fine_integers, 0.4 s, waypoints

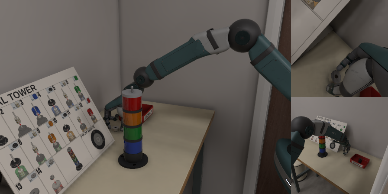R 713 -156 18, 0 0 -100, 97 -25 0, 22, tips 15 21 125, 15 73 126, 6 43 74. Camera 483 840 506, 11 -93 -34, -99 -11 0
71304,-15632,1760,24855,19191,-8,2189,1522,2136,12475,1487,7310,12571,615,4339,7420

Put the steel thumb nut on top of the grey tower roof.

71309,-15598,1761,24813,19245,-52,964,1529,2903,12478,1513,6222,12579,611,4340,7353
